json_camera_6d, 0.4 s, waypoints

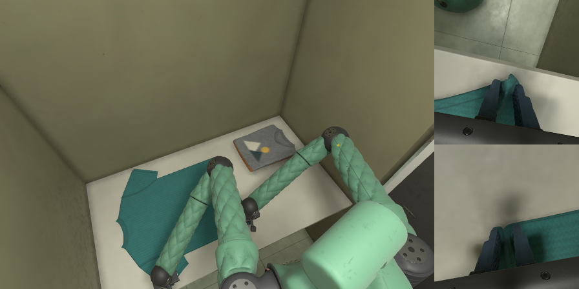R 164 428 1423, 3 61 79, -91 33 -23, 19. L -228 670 1246, 2 61 79, -91 33 -23, 20. Base. Camera 1404, -2 -61 -79
{"right": {"position": [0.164, 0.428, 1.423], "rotation": [0.402, 0.717, -0.569, -0.915, 0.334, -0.226], "gripper": 0.019}, "left": {"position": [-0.228, 0.670, 1.246], "rotation": [0.405, 0.716, -0.569, -0.914, 0.331, -0.234], "gripper": 0.020}, "base": [0.000, 0.000, 0.000]}

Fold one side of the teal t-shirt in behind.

{"right": {"position": [0.157, 0.432, 1.422], "rotation": [0.402, 0.718, -0.569, -0.915, 0.333, -0.227], "gripper": 0.000}, "left": {"position": [-0.228, 0.670, 1.248], "rotation": [0.404, 0.718, -0.567, -0.914, 0.329, -0.236], "gripper": 0.006}, "base": [0.000, 0.000, 0.000]}
